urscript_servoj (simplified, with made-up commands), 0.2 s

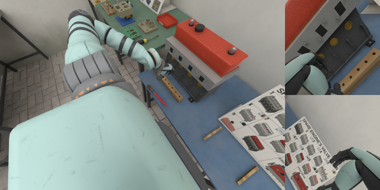R joints 61 104 -46 125 104 -65 53, 439 -328 1104, 1 0 -100, 98 20 1, 56, tips 13 5 104, 20 74 106, 6 73 105. L joints 6 88 -36 132 39 -54 84, 353 344 857, -1 0 -100, -100 3 1, 17, tips 13 -18 91, 14 -58 92, 5 -37 62. Torso joints 275. Base. Head 59 60. Camera 69 57 1383, 17 43 -89, 86 -51 -8
right: servoj([1.0584, 1.8081, -0.8071, 2.1765, 1.8165, -1.1371, 0.9246])
right: rq_move(77)
right: set_thumb([0.013, 0.005, 0.104])
right: set_index([0.020, 0.074, 0.106])
right: set_middle([0.006, 0.073, 0.105])
left: servoj([0.1091, 1.5291, -0.6329, 2.2957, 0.6856, -0.9460, 1.4735])
left: rq_move(201)
left: set_thumb([0.013, -0.018, 0.091])
left: set_index([0.014, -0.058, 0.092])
left: set_middle([0.005, -0.037, 0.062])
set_torso([0.275])
set_base([0.000, 0.000, 0.0000])
set_head([1.0379, 1.0487])

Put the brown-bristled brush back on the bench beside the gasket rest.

right: servoj([1.0586, 1.8113, -0.8074, 2.1726, 1.8267, -1.1384, 0.9193])
right: rq_move(76)
right: set_thumb([0.013, 0.004, 0.104])
left: servoj([-0.0131, 1.4214, -0.6453, 2.2570, 0.4870, -0.9593, 1.5427])
left: rq_move(208)
left: set_thumb([0.014, -0.021, 0.091])
left: set_middle([0.005, -0.036, 0.062])
set_base([0.000, 0.000, -0.0003])
